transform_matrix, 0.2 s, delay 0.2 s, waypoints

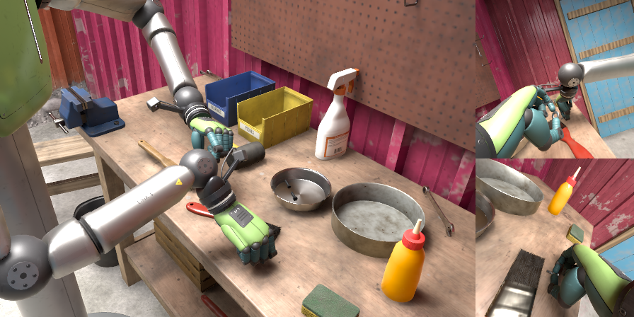R 549 -79 -5, 10 3 -99, 84 -54 7, 0, tips 18 37 106, 19 52 108, 6 44 69, -10 41 61, -21 40 55. L 437 59 107, 16 -71 -69, -60 49 -64, 6, tips 18 -31 107, 18 -61 108, 6 -44 69, -10 -41 61, -21 -40 55. Camera 570 -672 636, -8 83 -56, 100 10 0
right matrix: 0.534 0.840 0.101 0.549 0.842 -0.539 0.026 -0.079 0.076 0.071 -0.995 -0.005; gripper: 0.000; thumb: 0.018 0.037 0.106; index: 0.019 0.052 0.108; middle: 0.006 0.044 0.069; ring: -0.010 0.041 0.061; little: -0.021 0.040 0.055
left matrix: -0.787 -0.596 0.159 0.437 -0.512 0.488 -0.707 0.059 0.344 -0.638 -0.689 0.107; gripper: 0.006; thumb: 0.018 -0.031 0.107; index: 0.018 -0.061 0.108; middle: 0.006 -0.044 0.069; ring: -0.010 -0.041 0.061; little: -0.021 -0.040 0.055

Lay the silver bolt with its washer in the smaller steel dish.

right matrix: 0.521 0.847 0.107 0.549 0.849 -0.527 0.032 -0.079 0.083 0.074 -0.994 0.002; thumb: 0.018 0.038 0.105; index: 0.019 0.051 0.107; ring: -0.010 0.040 0.062
left matrix: -0.785 -0.599 0.158 0.437 -0.515 0.490 -0.703 0.058 0.344 -0.633 -0.693 0.107; gripper: 0.003; thumb: 0.018 -0.033 0.106; index: 0.019 -0.058 0.107
